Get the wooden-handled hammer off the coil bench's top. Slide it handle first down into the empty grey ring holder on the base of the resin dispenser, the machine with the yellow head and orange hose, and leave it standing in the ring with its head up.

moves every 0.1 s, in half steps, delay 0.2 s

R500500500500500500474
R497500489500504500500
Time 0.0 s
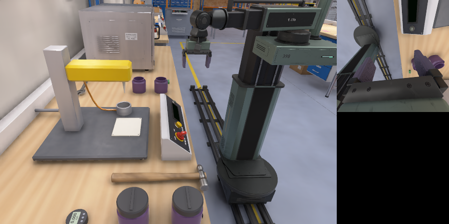C531 R533577475500600500400500494094e556528483

R493500471500512500500
R486500450500522500500
R481500433500530500500
R478500423498534499500
R480500417498534499500
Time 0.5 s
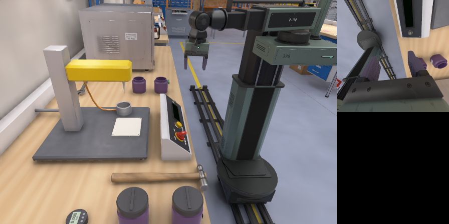C531 R530577464500600500400500510068e553528474

R482500418501534498500
R482500418500536500500
R482500418498536499500
R485500417498534499500
R488500417500534500500
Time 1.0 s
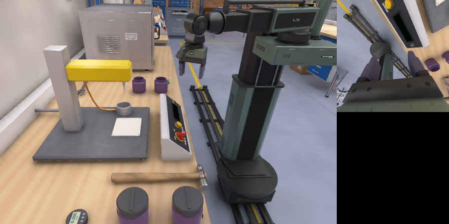C531 R525577441501600500410501543068e546528454

R488500417500534500500
R488500417498534499500
R489500417498534499500
R491500418499534502500
R491500418499534502500
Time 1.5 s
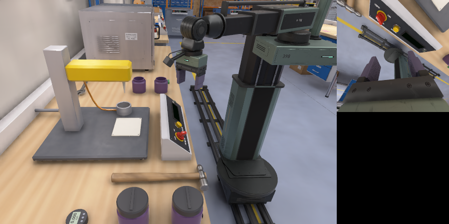C531 R522577420501600500427501568068e541528437

R493500415500534500500
R493500415500534500500
R495500416500536500500
R495500416500536500500
R495500416499534502500
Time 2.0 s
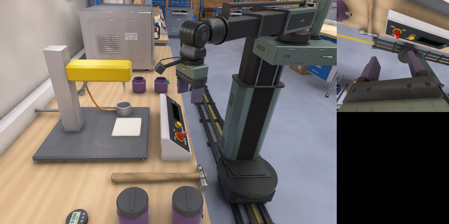C531 R519577396501600500454500589068e538528415

R497500417499534502500
R497500424498532499500
R499500434498526499500
R499500450499520502500
R501500464499514502500
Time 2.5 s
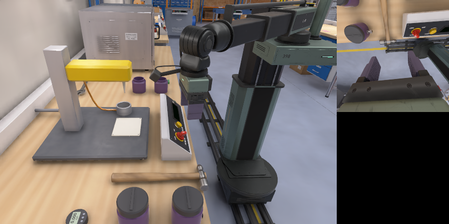C531 R518577372501600500487500599068e535528390

R500500479500508500500
hold
hold
hold
hold
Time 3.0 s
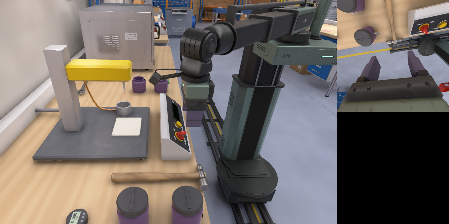C531 R519577367500600500495500600068e535528385

hold
R500506500e502506501
R500516500e502516501
R500528500e502528501
R500538500e502536501
R500546500e502542501
R500554500e502542501
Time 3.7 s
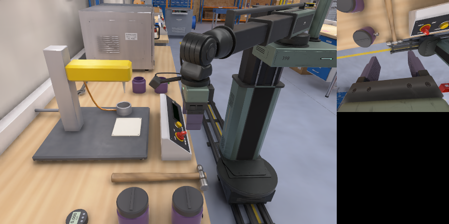C531 R519580367500600500495500600068e535532385

R500556500e502542501
R500556500e502542501
R500554500e502542501
R500556500e502542501
R500556500e502542501
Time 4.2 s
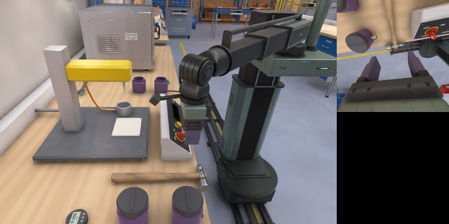C531 R519594367500600500495500600068e535546385

R500556500e502542501
R500554500e502542501
R500556500e502542501
R500554500e502542501
R500556500e502542501
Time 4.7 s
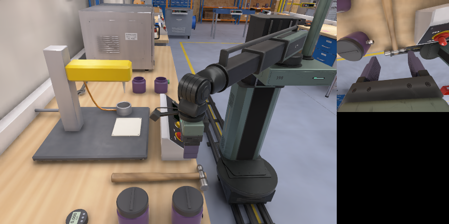C531 R519606367500600500495500600068e535559385

R500556500e502542501
R500556500e502542501
R500554500e502542501
R500556500e502542501
R500550500e502542501
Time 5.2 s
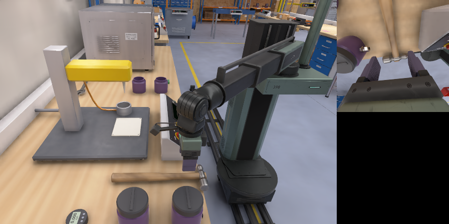C531 R519619367500600500495500600068e535571385

R500542500e502542501
R500530500e502530501
R500512500e502512501
hold
hold
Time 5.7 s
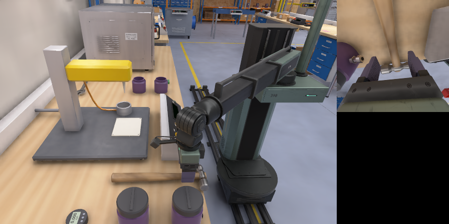C531 R519629367500600500495500600068e535581385

R500500500
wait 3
R500502500
R500504500
R500504500
R500504500
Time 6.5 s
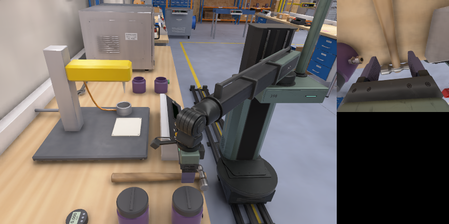C531 R519629367500600500495500600068e535581386

R500506500
R500508500
R500508500
R500508500
R500510500
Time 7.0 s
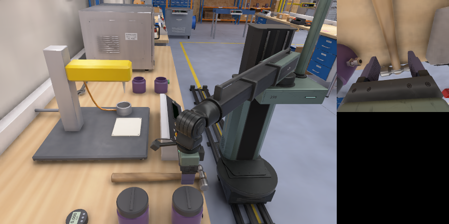C531 R519631367500600500495500600068e535582386

R500510500
R500510500
R500510500
R500510500
R500508500
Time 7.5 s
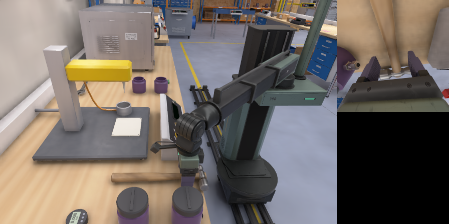C531 R519634367500600500495500600068e535585386

R500508500
R500508500
R500508500
R500506500
R500504500
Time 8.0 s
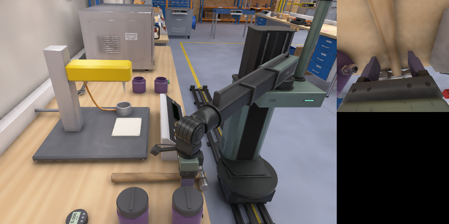C531 R519636367500600500495500600068e535588386

R500504500
hold
hold
R500500500
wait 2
R500500500500500500460
R500500500500500500460
R500500500500500500460
hold
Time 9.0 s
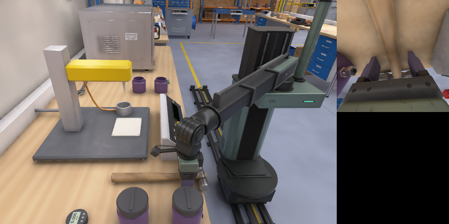C531 R519637367500600500495500600068e535588386

R500500500500500500460
R500500500500500500460
hold
hold
hold
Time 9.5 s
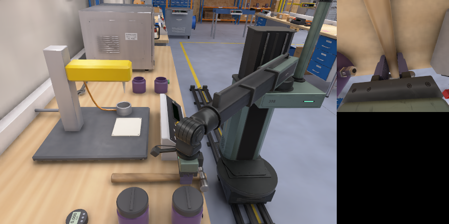C531 R519637367500600500495500600024e535588386

hold
R500498500
R500488500e500488500
R500474500e500474500
R500460500e500464500
R500448500e500458500
R502440501e501456503
R502440501e501458503
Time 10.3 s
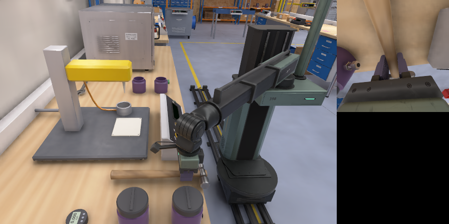C531 R518631367500600500495500600024e535581385

R500440500e499458502
R500442500e500458500
R500440500e499458502
R500440500e499458502
R500440500e499458502
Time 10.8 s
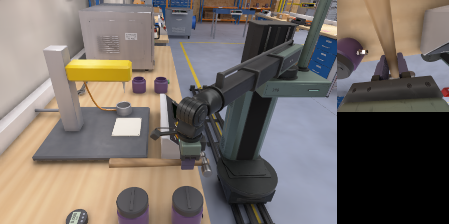C531 R518618367500600500495500600024e535568385

R502442501e501458503
R502442501e501458503
R500444500e499458502
R500450500e499458502
R500462500e499466502
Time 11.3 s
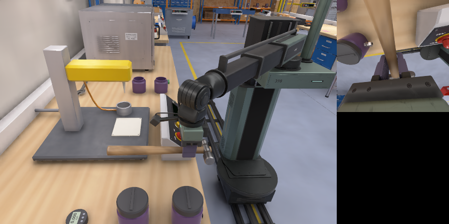C531 R519607367500600500495500600024e535558386

Re499484502
hold
hold
hold
hold
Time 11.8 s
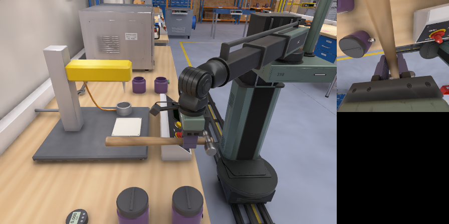C531 R518600367500600500495500600024e535551385

R495498518494504494500
R488498535489510490500
R484496552485514485500
R482494560482518479500
R482490563478520477500
